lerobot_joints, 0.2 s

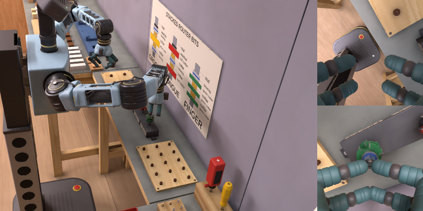R joints 109 35 -113 99 104 -76 -9, 481 -133 98, 0 0 -100, 38 92 0, 3, tips 19 -10 109, 19 9 110, -19 5 107, -19 -5 106. L joints 114 67 -97 139 -71 94 41, 310 202 175, -3 2 -100, 86 -51 -3, 31, tips 19 23 109, 19 -24 109, -19 -23 109, -19 23 109. Torso joints 652. Base. Camera 6 -1347 1044, 31 76 -57, 94 -32 9
{"right_j1.pos": 108.6, "right_j2.pos": 35.3, "right_j3.pos": -113.0, "right_j4.pos": 98.5, "right_j5.pos": 103.5, "right_j6.pos": -76.1, "right_j7.pos": -8.9, "right_grip.pos": 2, "right_thumb_x.pos": 18.6, "right_thumb_y.pos": -9.8, "right_thumb_z.pos": 109.3, "right_index_x.pos": 18.6, "right_index_y.pos": 9.2, "right_index_z.pos": 109.5, "right_middle_x.pos": -18.6, "right_middle_y.pos": 4.6, "right_middle_z.pos": 106.6, "right_ring_x.pos": -18.6, "right_ring_y.pos": -4.8, "right_ring_z.pos": 106.2, "left_j1.pos": 113.9, "left_j2.pos": 67.0, "left_j3.pos": -96.6, "left_j4.pos": 139.1, "left_j5.pos": -71.4, "left_j6.pos": 94.5, "left_j7.pos": 41.4, "left_grip.pos": 28, "left_thumb_x.pos": 18.6, "left_thumb_y.pos": 23.5, "left_thumb_z.pos": 108.9, "left_index_x.pos": 18.6, "left_index_y.pos": -23.8, "left_index_z.pos": 109.1, "left_middle_x.pos": -18.6, "left_middle_y.pos": -23.2, "left_middle_z.pos": 108.7, "left_ring_x.pos": -18.6, "left_ring_y.pos": 22.8, "left_ring_z.pos": 108.6, "t1.pos": 651.8, "forward.pos": 0.0, "left.pos": 0.0, "turn_left.pos": 0.0}

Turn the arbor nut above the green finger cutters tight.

{"right_j1.pos": 111.4, "right_j2.pos": 36.9, "right_j3.pos": -116.1, "right_j4.pos": 101.4, "right_j5.pos": 104.6, "right_j6.pos": -74.3, "right_j7.pos": 28.7, "right_grip.pos": 0, "right_thumb_x.pos": 18.6, "right_thumb_y.pos": 5.1, "right_thumb_z.pos": 95.5, "right_index_x.pos": 18.6, "right_index_y.pos": -11.8, "right_index_z.pos": 88.6, "right_middle_x.pos": -18.6, "right_middle_y.pos": -11.4, "right_middle_z.pos": 90.6, "right_ring_x.pos": -18.6, "right_ring_y.pos": 11.2, "right_ring_z.pos": 91.2, "left_j1.pos": 113.9, "left_j2.pos": 67.0, "left_j3.pos": -96.6, "left_j4.pos": 139.1, "left_j5.pos": -71.4, "left_j6.pos": 94.5, "left_j7.pos": 41.4, "left_grip.pos": 28, "left_thumb_x.pos": 18.6, "left_thumb_y.pos": 23.9, "left_thumb_z.pos": 108.9, "left_index_x.pos": 18.6, "left_index_y.pos": -23.7, "left_index_z.pos": 108.7, "left_middle_x.pos": -18.6, "left_middle_y.pos": -23.5, "left_middle_z.pos": 108.8, "left_ring_x.pos": -18.6, "left_ring_y.pos": 22.7, "left_ring_z.pos": 108.8, "t1.pos": 651.7, "forward.pos": 0.0, "left.pos": 0.0, "turn_left.pos": 0.0}
